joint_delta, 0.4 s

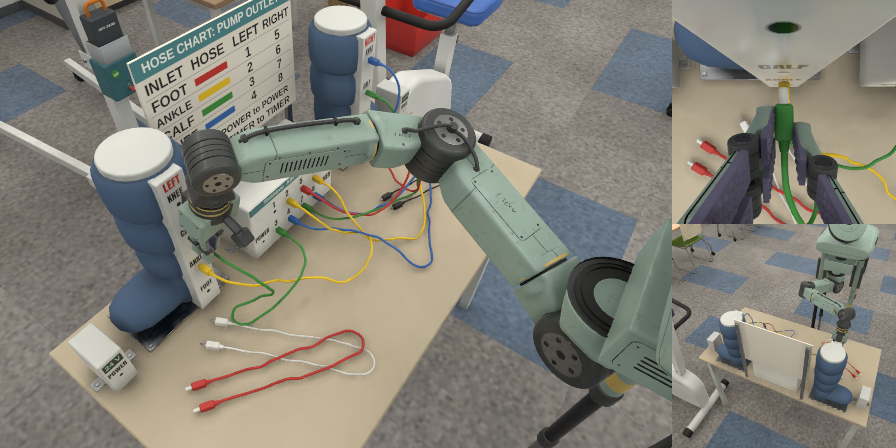R joints 25 109 -84 82 94 -90 60, 824 181 243, 28 0 -96, -1 -100 0, 13. Torso joints 618. Base. Camera 340 479 913, 37 -54 -76, -81 -58 2

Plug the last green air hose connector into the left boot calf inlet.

R482493495455489503475493 B500500500
